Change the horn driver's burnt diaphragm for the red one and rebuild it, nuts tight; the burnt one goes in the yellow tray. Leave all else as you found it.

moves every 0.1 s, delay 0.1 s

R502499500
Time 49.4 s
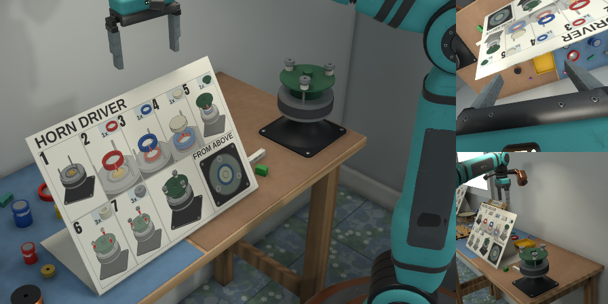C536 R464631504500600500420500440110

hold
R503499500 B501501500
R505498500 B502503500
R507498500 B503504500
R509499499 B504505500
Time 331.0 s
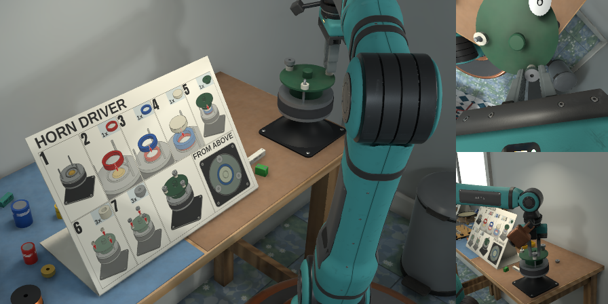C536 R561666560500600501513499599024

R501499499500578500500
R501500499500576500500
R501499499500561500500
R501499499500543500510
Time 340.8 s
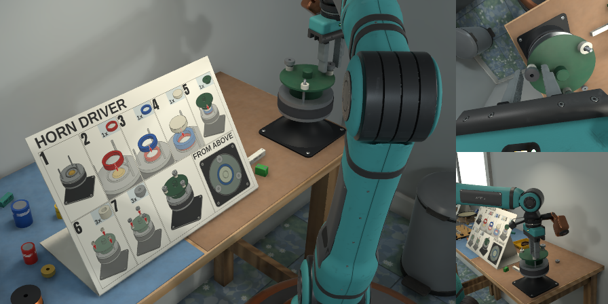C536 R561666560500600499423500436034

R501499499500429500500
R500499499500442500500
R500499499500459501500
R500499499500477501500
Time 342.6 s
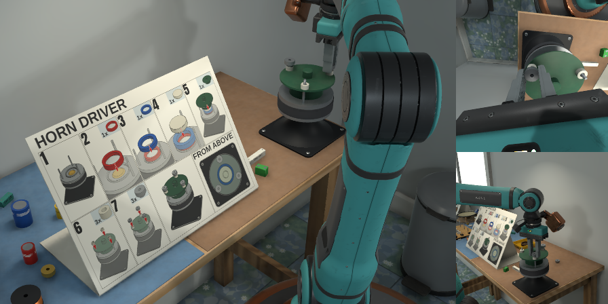C536 R561666560500600500448500415023

R501500499500575500500
R501500499500575500500
R501500499500575500500
R501499499500575500500
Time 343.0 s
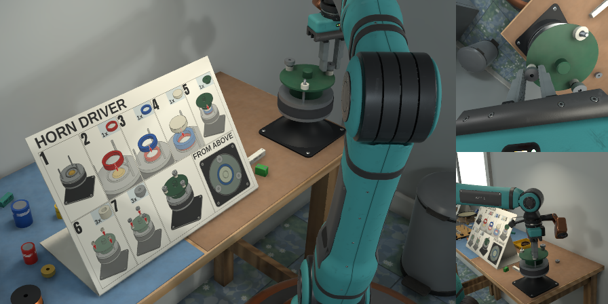C536 R561666560500600500403500477023

R501499499500575500500
R501499499500575500500
R501499499500574500500
R501499499500574500500
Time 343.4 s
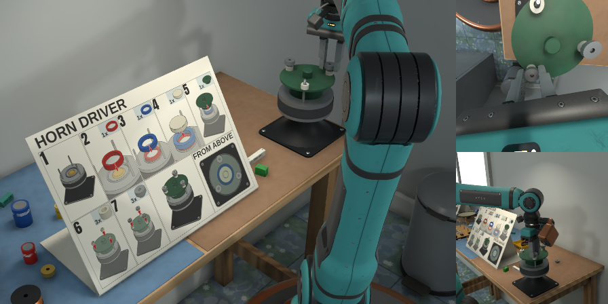C536 R561666560500600500421500562023

R501499499500574500500
R501499499500574500500
R501499499500574500500
R501499499500574500500
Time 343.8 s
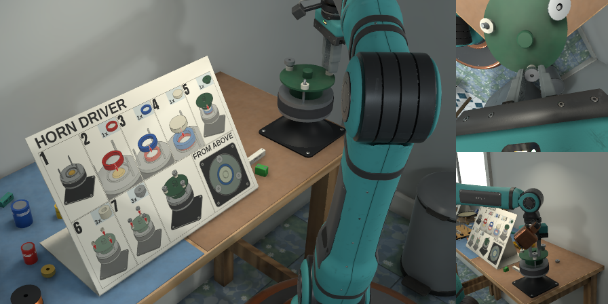C536 R561666560500600500479500598023

R501499499500574500500
R501499499500575500500
R501499499500575500500
R501499499500572500500
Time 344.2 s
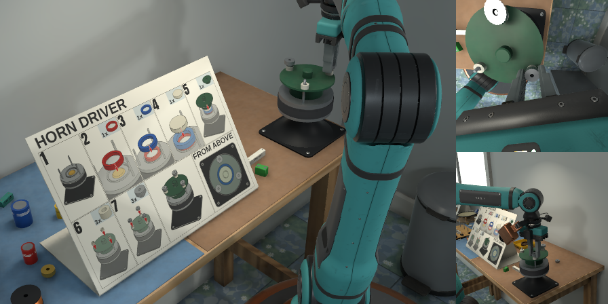C536 R561666560500600500554500584023

R501499499500558500500
R501499499500542500500
R500499499500525500500
hold
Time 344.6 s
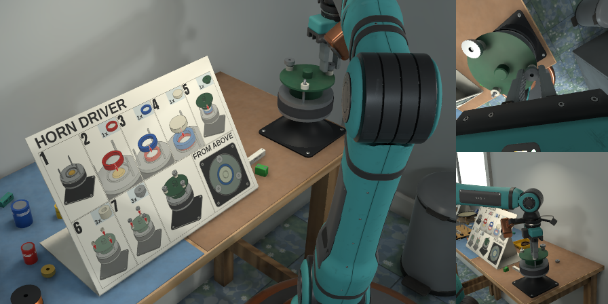C536 R562666560500600500592500539024

hold
hold
R501499499
hold
R501499499500501500512
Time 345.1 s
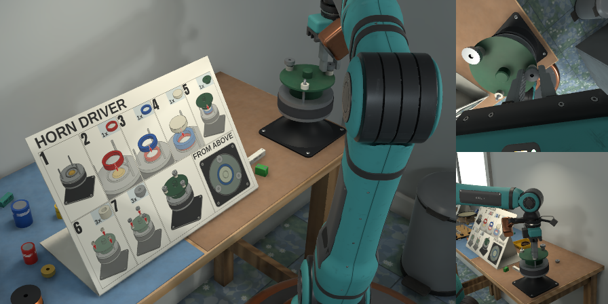C536 R561666560500600500594500533024

hold
hold
hold
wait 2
R500492499
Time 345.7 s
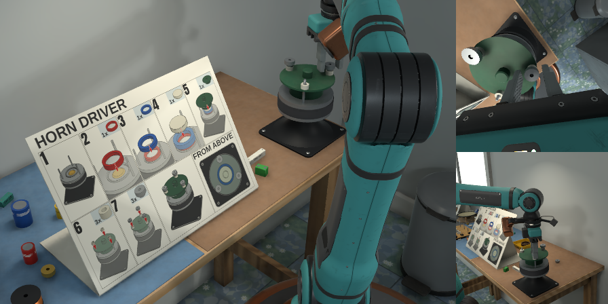C536 R562666560500600500595500532036

R500484499
R499477500500498500500
R497475501500495500500
R489481503500485500500
